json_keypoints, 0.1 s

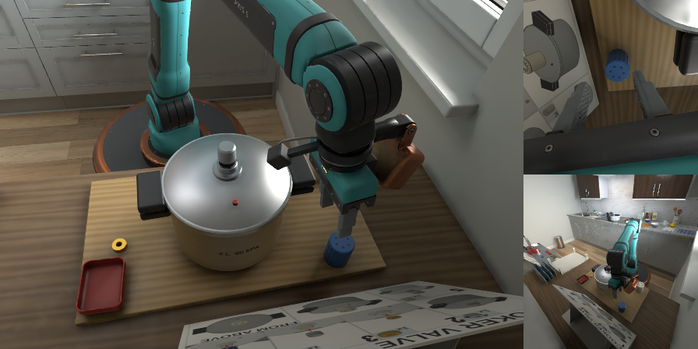R 837 17 159, 12 7 -99, -97 23 -10, 52. Camera 1046 -265 614, -55 37 -75, 50 86 6
{"arm": {"points": [823.4, 8.2, 277.8, 872.0, 9.0, 162.4, 802.4, 25.4, 155.5]}}

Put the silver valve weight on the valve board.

{"arm": {"points": [795.8, -15.4, 306.9, 853.3, -17.8, 195.6, 789.4, 13.4, 185.2]}}
